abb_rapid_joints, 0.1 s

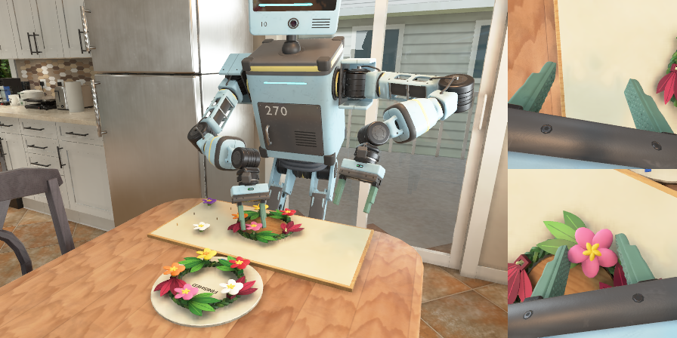R joints 74 7 -72 77 -142 64 28, 559 69 791, 39 31 -87, 62 -78 -1, 52. L joints 110 74 -110 120 -125 48 45, 485 338 880, 48 -13 -87, -26 -97 0, 80. Torso joints 445. Base. Camera 1418 502 1264, -85 -43 -29, -45 90 -1
T_ROB_R: MoveAbsJ [74.2,6.6,-72.4,76.6,-142.4,64.4,28.0], vmax, fine, tool0;
T_ROB_R: g_MoveTo 52.1;
T_ROB_L: MoveAbsJ [109.6,73.5,-110.0,120.1,-124.5,47.6,45.5], vmax, fine, tool0;
T_ROB_L: g_MoveTo 79.9;
Set_torso [444.8];
Set_base [0.0,0.0,0.0];

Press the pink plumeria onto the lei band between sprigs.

T_ROB_R: MoveAbsJ [73.8,6.4,-72.6,75.8,-142.7,63.7,27.8], vmax, fine, tool0;
T_ROB_R: g_MoveTo 42.3;
Set_base [0.0,-0.1,0.0];
